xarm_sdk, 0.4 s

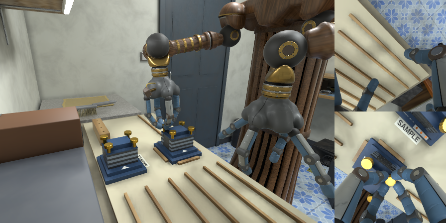R 663 83 126, -7 7 -100, -5 -100 -6, 19, tips 0 -19 178, 19 -3 177, 3 20 178, -19 3 178. L 531 409 115, 0 0 -100, -100 -6 0, 88, tips 0 54 179, 146 0 158, 0 -54 179, -146 0 157. Camera 951 688 391, -42 -85 -31, -90 44 2
right.set_servo_cartesian([662.8, 83.3, 126.2, -176.3, 4.3, -2.5])
right.set_gripper_position(83)
right.move_thumb(0.0, -19.0, 177.7)
right.move_index(19.2, -2.8, 177.3)
right.move_middle(3.2, 19.6, 178.0)
right.move_ring(-19.3, 2.9, 178.4)
left.set_servo_cartesian([530.8, 408.6, 114.7, -180.0, -0.3, -86.7])
left.set_gripper_position(384)
left.move_thumb(0.0, 53.9, 178.6)
left.move_index(145.9, 0.1, 157.5)
left.move_middle(0.2, -54.0, 178.6)
left.move_ring(-145.7, 0.1, 157.2)

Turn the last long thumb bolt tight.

right.set_servo_cartesian([662.7, 84.0, 130.2, -175.7, 3.9, 3.6])
right.set_gripper_position(103)
right.move_thumb(0.0, -21.7, 177.9)
right.move_index(22.4, -3.8, 177.5)
right.move_middle(3.4, 21.2, 178.2)
right.move_ring(-22.0, 3.3, 178.4)
left.set_servo_cartesian([530.8, 408.7, 114.6, -180.0, -0.2, -86.7])
left.set_gripper_position(383)
left.move_thumb(0.0, 54.6, 178.6)
left.move_index(146.4, 0.1, 157.1)
left.move_middle(0.2, -53.6, 178.8)
left.move_ring(-145.5, 0.1, 157.9)
